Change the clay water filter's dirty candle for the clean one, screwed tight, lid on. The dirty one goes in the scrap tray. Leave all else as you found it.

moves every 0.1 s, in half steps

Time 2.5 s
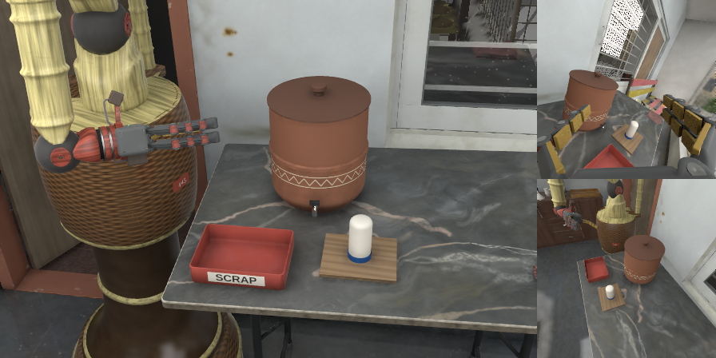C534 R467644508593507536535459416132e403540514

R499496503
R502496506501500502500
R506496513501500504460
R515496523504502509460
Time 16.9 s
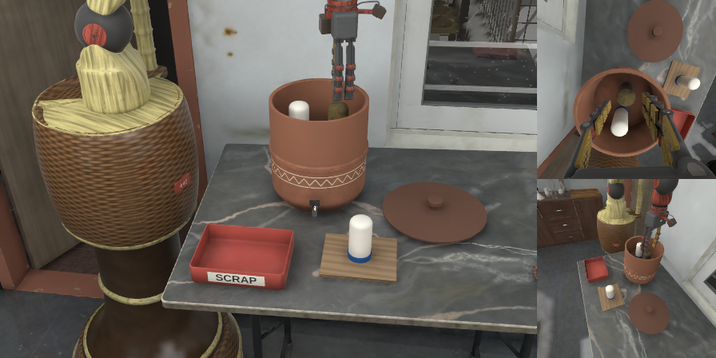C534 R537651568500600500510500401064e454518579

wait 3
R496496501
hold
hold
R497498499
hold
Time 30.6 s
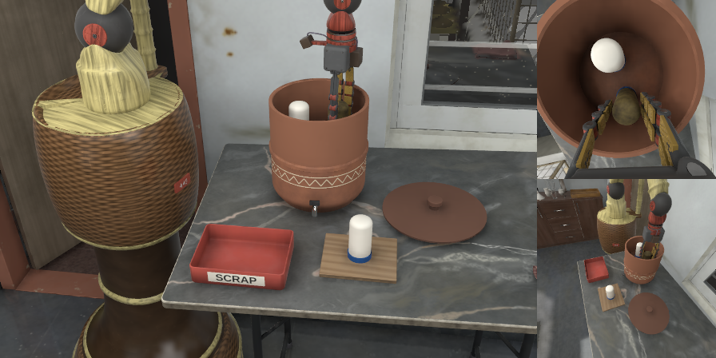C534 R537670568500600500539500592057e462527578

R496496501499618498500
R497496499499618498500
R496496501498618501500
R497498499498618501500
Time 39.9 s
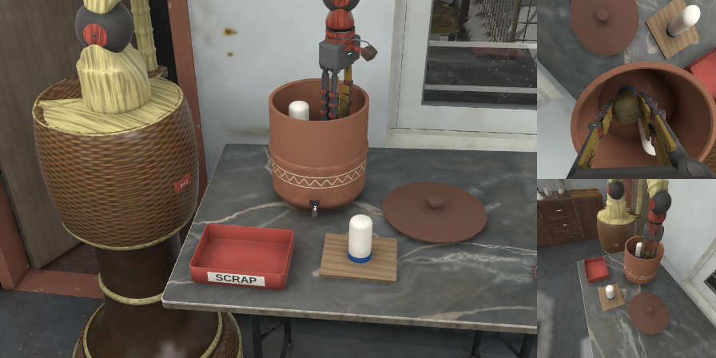C534 R537668568500600500441500420046e460528578

R497494499501428502500
R497494499500470500500
Re514500500
hold
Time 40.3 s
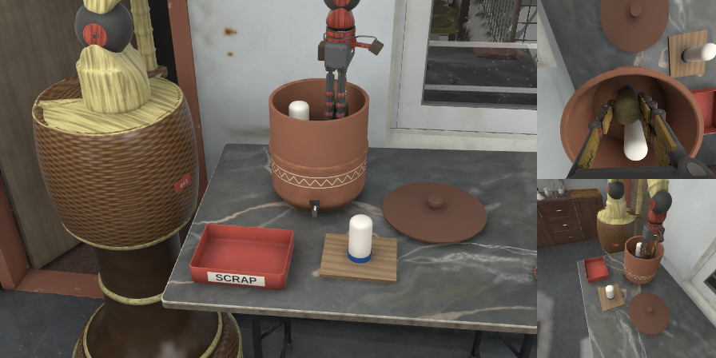C534 R537668568500600500470500405046e460528578

R497496499
R497496499
R497490499
R497480499
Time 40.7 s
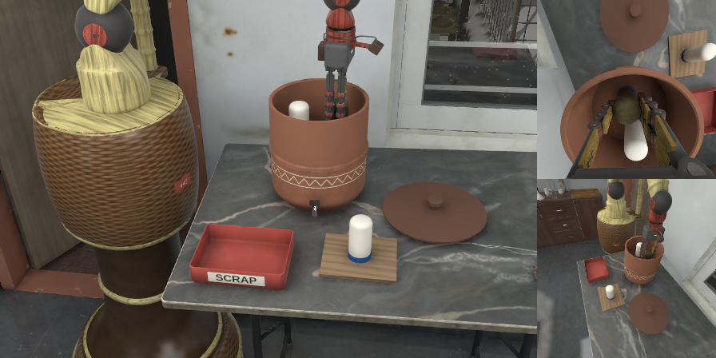C534 R537668568500600500470500405046e460527578

R497464499500502500500
R497446499
R499424498500504500500
R499406498500506500500
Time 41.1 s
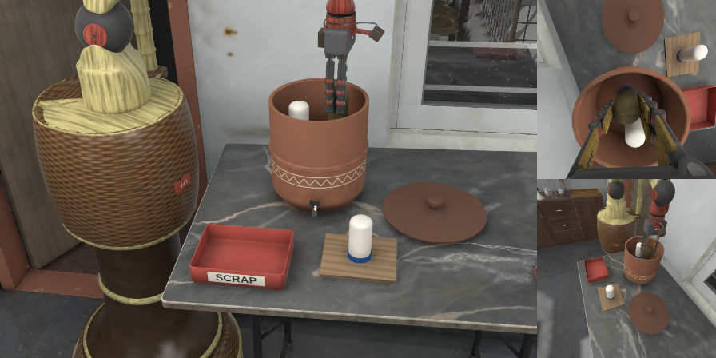C534 R537661568500600500469500405046e455524579

R493400493500508500500
R485406484500512500500
R472424468501516502500
R461444454501520502500
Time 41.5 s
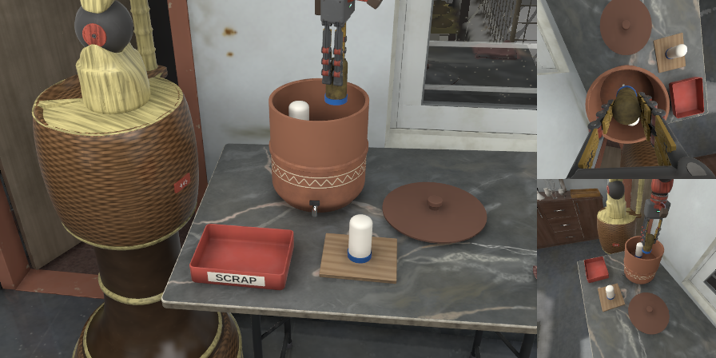C534 R535642566500600500462500408046e444518579

R445468438500524500500
R434482424500528500500
R424490416500532500500
R423496414498532501500
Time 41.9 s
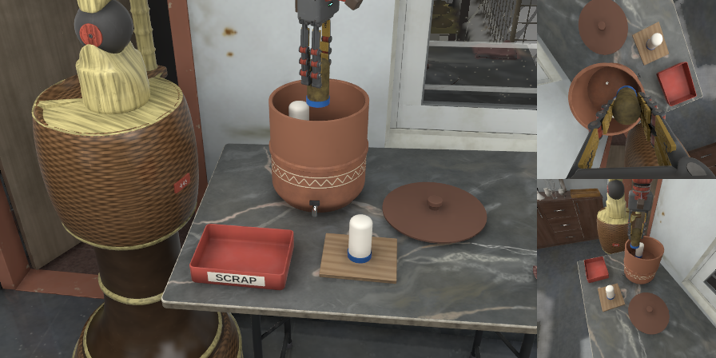C534 R524636553500600501446501416046e434514576

R427506417498532501500
R432516420498530501500
R435530426498530501500
R437546429497530502500
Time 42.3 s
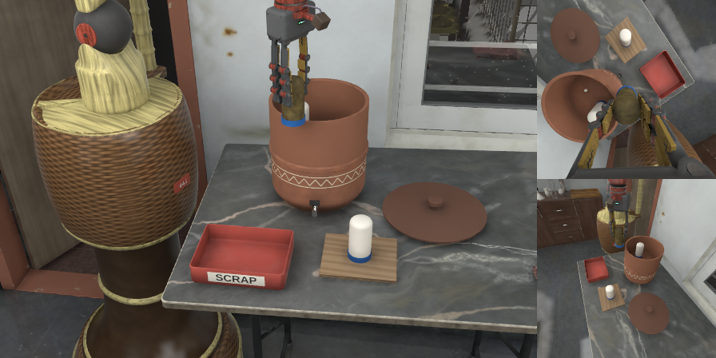C534 R508640535501600501427501432046e428514573

R441564436498528501500
R446576440498528501500
R448582443498528501500
R450584445498526501500
